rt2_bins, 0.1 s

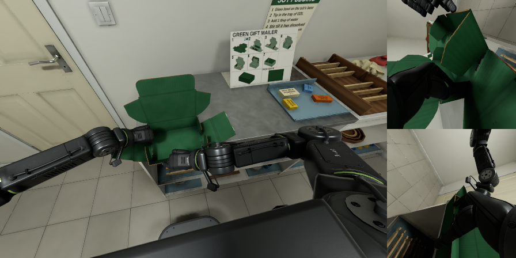R 346 2 55, 44 13 -89, 10 98 20, 59, tips 13 -11 103, 13 85 105, 5 37 63, -8 34 56, -18 33 50. L 495 102 49, 62 0 -78, 0 100 0, 0, tips 12 -36 104, 14 -45 105, 5 -38 53, -8 -35 47, -18 -35 43. Base. Head -12 52. Camera 126 -15 534, 60 -13 -79, -21 -98 0

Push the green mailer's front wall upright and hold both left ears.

0 128 128 127 129 125 127 65 128 128 128 128 128 128 128 128 128 128 128 128 128 128 128 128 128 128 128 128 128 255 128 128 128 128 128 128 128 128 128 128 128 128 128 128 128 128 128 128 128 128
